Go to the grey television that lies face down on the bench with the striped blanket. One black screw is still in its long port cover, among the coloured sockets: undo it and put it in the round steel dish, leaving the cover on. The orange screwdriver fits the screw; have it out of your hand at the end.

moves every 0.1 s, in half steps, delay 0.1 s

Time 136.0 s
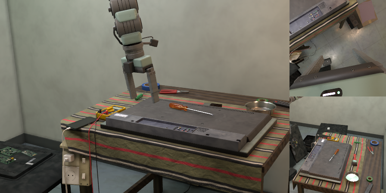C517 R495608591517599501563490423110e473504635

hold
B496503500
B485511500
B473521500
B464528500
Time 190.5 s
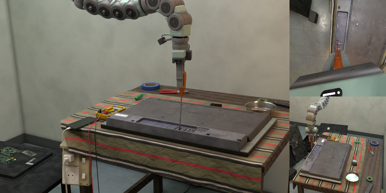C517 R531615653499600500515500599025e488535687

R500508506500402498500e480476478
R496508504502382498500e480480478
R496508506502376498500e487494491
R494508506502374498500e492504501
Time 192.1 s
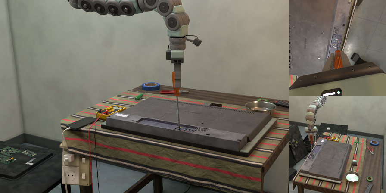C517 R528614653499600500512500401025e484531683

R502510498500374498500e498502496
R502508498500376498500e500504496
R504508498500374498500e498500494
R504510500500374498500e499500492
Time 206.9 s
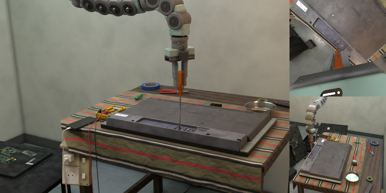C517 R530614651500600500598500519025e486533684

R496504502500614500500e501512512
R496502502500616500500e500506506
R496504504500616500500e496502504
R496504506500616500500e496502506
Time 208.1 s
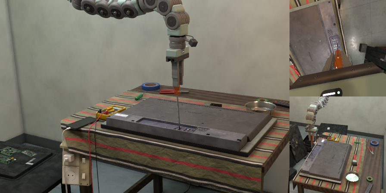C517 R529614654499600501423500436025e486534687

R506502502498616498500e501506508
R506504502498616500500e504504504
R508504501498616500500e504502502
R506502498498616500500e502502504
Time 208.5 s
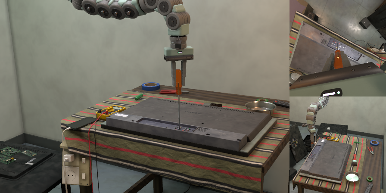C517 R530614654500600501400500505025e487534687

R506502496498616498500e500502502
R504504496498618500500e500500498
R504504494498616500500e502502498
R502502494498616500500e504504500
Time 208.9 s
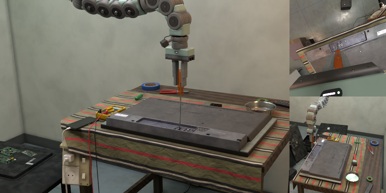C517 R531614654500600500437500578025e488534686

R501502492498616500500e502502498
R501504492500618500500e504512504
R498504494500608500500e507518509
R500508498
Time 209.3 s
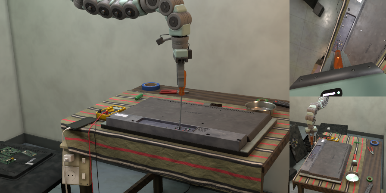C517 R531614652501600501515499599025e488536687

R500510500498502500500e496498498
R500510502498442500500e489484487
R498510504500400498500e478474476
R496510506500380498500e478476476
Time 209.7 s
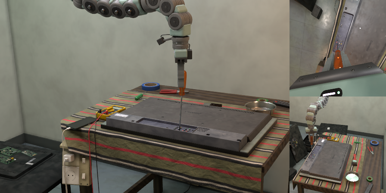C517 R532614653500600500485500599025e487532684

R494510506500376498500e485490487
R494510506498374498500e490500499
R494510506498374500500e499512514
R494510504498374500500e501514514
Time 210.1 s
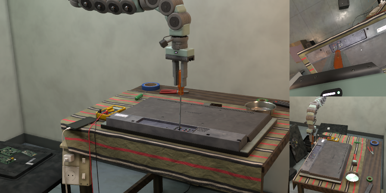C517 R531614654500600501414500551025e485530683

R494510502498374498500e497512510
R492510499498374498500e494508506
R492510497498374498500e496510506
R494510496498374498500e496510506
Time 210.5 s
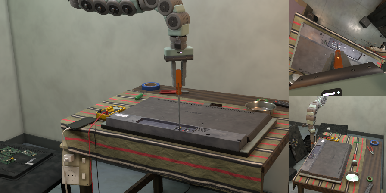C517 R529614654499600501406500465025e485531684

R494510496498374498500e498510504
R496510494498374498500e496506502
R496510494498374498500e495500492
R499510492500374498500e493498489
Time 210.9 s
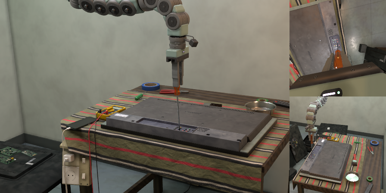C517 R528614653499600501469500405025e484531683

R498510494500374498500e494502494
R502510496498374498500e496502498
R502510496498374498500e498504500
R502510496500374498500e498504498
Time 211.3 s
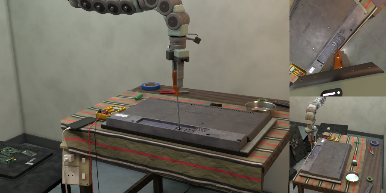C517 R529614652499600500563501423025e484530682

R504510496500374498500e500506500
R504510498500374498500e498500494
R506510500500372498500e498498494
R504510502500372498500e498502498
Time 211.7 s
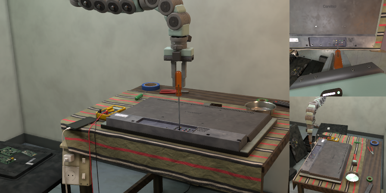C517 R530614651499600500600501490025e485529680

R506510502500374498500e497492490
R504510504500374498500e495486482
R504508504500382498500e492472475
R502510504500424500500
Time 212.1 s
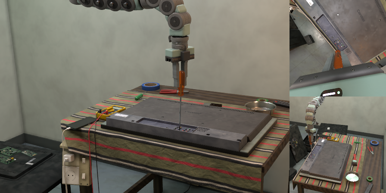C517 R531614652500600500571500570025e484525677

R498508502500470500500
hold
hold
R498504502500498500500
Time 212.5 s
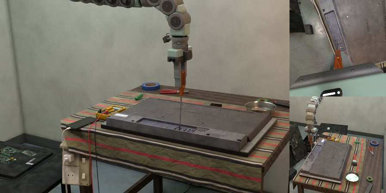C517 R531614652500600500562500579025e484524676

R498498502
R500498500
hold
hold
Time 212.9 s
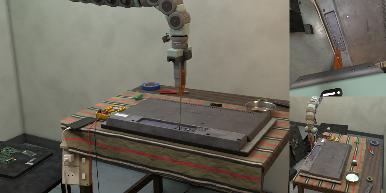C517 R531613652500600500561500579025e484523676

hold
hold
hold
R500498500
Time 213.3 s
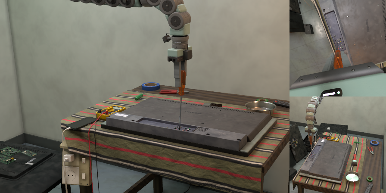C517 R531613652500600500561500579025e484523676

hold
hold
hold
hold
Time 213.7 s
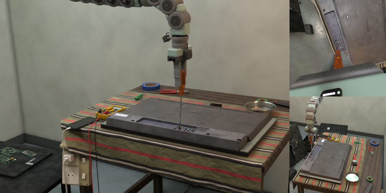C517 R531613652500600500561500579025e484523676

hold
R500498500
R500496498
R502496498
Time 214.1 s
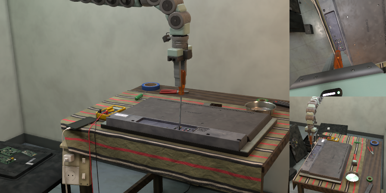C517 R531613652500600500561500579025e484523676

R502496500
hold
R500496498
R500496498
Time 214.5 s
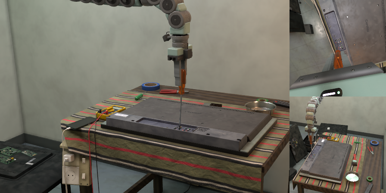C517 R531612652500600500561500579025e484523676

R500496500
R500496500e502508506
R500494500e501514514
R500492502e503514514
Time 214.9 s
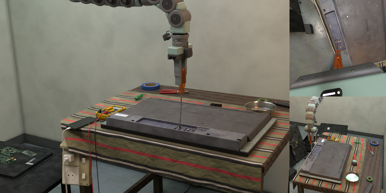C517 R531611652500600500561500579025e484524678

R500488500
R500484498
R500482500
R500480500
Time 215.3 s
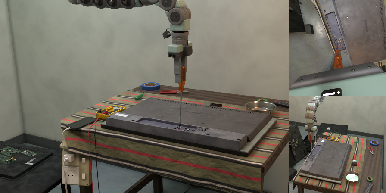C517 R531608652500600500561500579025e484524679

R500482500
R500486500
hold
hold
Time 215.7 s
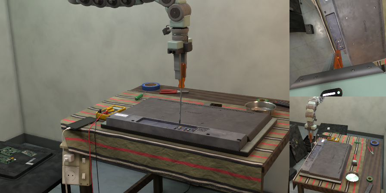C517 R531605652500600500561500579025e484522679

hold
R500498500
R506498506500506498500
R515498517502516496500
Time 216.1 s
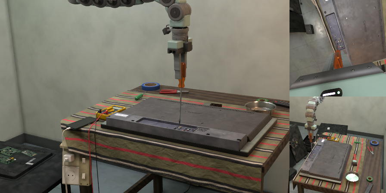C517 R532605653501600500564499577025e484523679

R526500532503530492500
R541498545503542488500
R548498556505548484500e524542582
R550496554505552484500e531546593
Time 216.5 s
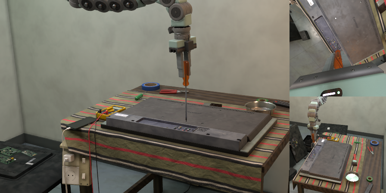C517 R541604662511599502584490554025e487528690

R542502555505554486500e529544594
R544502553505552486500e524534580
R548502558507550486500
R550502554507550484500
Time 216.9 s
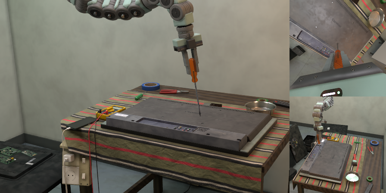C517 R549605672520598501595480523025e492536707

R550506558511552485500
R548510560513550485500
R550506556513550483500
R550510558515550483500
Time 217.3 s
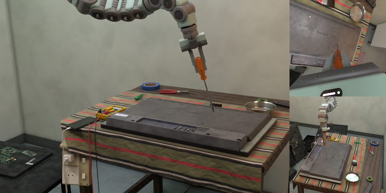C517 R559606685531595500594470484025e493539719

R550514558517550483500
R552510556517548483500
R552510558519548483500
R558514562519548483500
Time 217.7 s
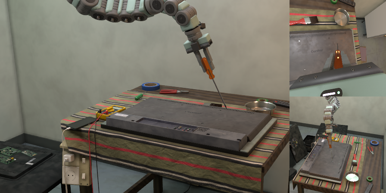C517 R570609697541591500578465448025e493542728

R563518569519548483500
R571520573521548482500
R577520574523544482500e512530527
R577524576523540484500e519524513
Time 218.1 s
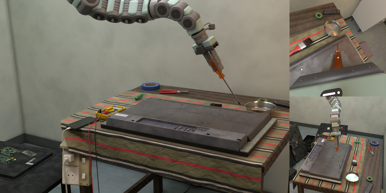C517 R586614715552586498548469418025e495547735

R579522574521538484500e522510504
R581524576523538484500e532506502
R573524570521534484500
R558516552517526487500
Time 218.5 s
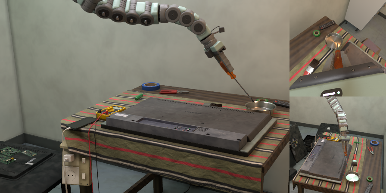C517 R600619728559581496524478405025e502548736

R536510535513516491500
R517504513506508496500
hold
hold
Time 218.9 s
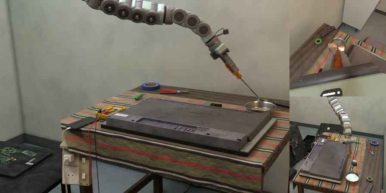C517 R605620733561579496516483403025e506548736

hold
hold
R502512500
R504528502
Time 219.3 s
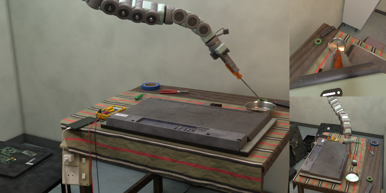C517 R605621733561579496516483403025e506548736

R506544504
R506554504e529492486
R506542502e529488490
R500528500e518492495
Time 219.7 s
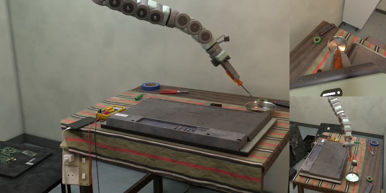C517 R606632733561579496516483403025e512547734

R498516500e510496499
R500510498e506498500
R496504500e500498498
R492494501e492494493
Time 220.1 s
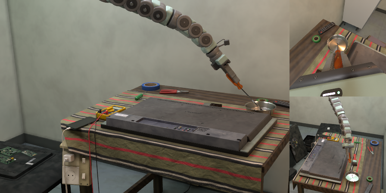C517 R606633733561579496516483403025e513546734

R488482503e485490489
R484472501e475490486
R482460501e469488488
R484450501e469484492
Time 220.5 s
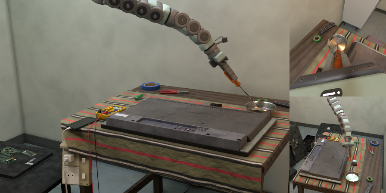C517 R602627734561579496515483403025e508545732

R490454499e476480494
R494466500e484484497
R496482500e492492497
Re496496498
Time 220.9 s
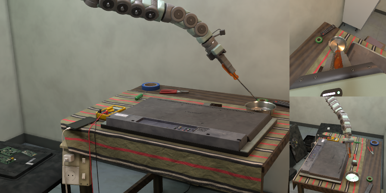C517 R601621734561579496516483403025e504542731

hold
hold
R480502495500510498500e475516514
R463504487502522496500e452528531
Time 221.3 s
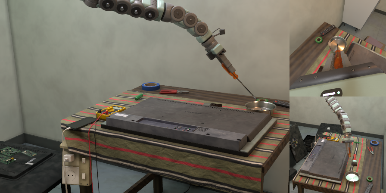C517 R600620733562579494513482402025e502543732

R459504487502524494500e449530540
R473496486502522494500e459524545
R483490487502518494500e471524562
R479494484500518496500e474526582
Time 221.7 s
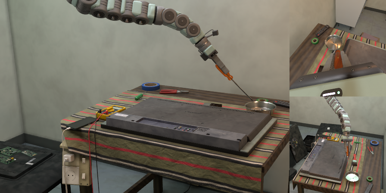C517 R593620730563576487497485401025e493548741

R467506486500518498500e474524582
R461512487500518498500
R467506490500518498500
R467502488500522498500
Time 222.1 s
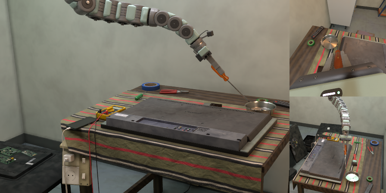C517 R586621727562575479484487402025e488552755

R447504480500534494500
R424508468503546492500
R404512463503556490500e448530576
R401510459503562488500e447538564
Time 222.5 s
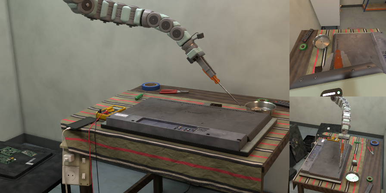C517 R568623719556573461450492414025e480555769

R397514460503564488500e446552548
R399516458503562488500e450554530
R420522468501550490500e461550515
R451532484499532492500
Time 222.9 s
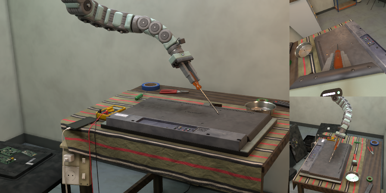C517 R550628712543571444422499437025e469564776

R471544506493516491500
R480550525487504489500
R481558535485500489500
R481564535487500491500
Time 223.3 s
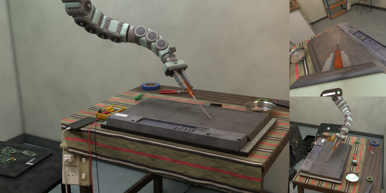C517 R545637715545560434418500443025e460577777

R484568533488498493500
R484572531490498493500
R486574525492498493500
R491566517491500491500
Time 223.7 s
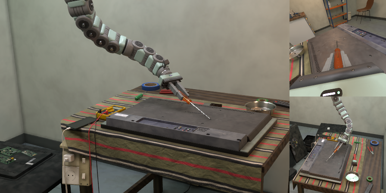C517 R541652720551544426418499443025e457588773

R495556512494498496500
R497542510500500500500
R498528506504500502500
R500514502
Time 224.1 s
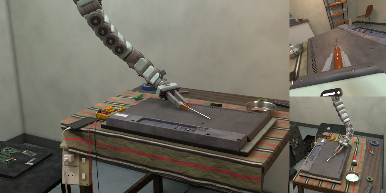C517 R541658722553538424418500443025e465589771

R498510500
R500506500506502502500
hold
hold
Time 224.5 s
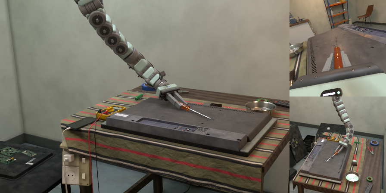C517 R541659722553539424418500443025e465589771

hold
R500504500504502502525
hold
R502502502
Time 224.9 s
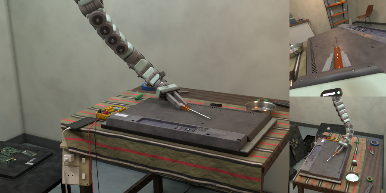C517 R540659722553539424418500443034e465589771

hold
hold
hold
R500496500
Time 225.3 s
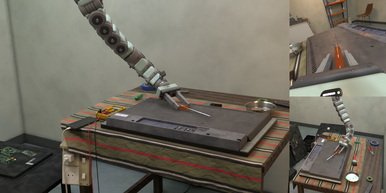C517 R541659722552540425418500443050e465589771

R500486502
R496470506
R491454509
R491434511
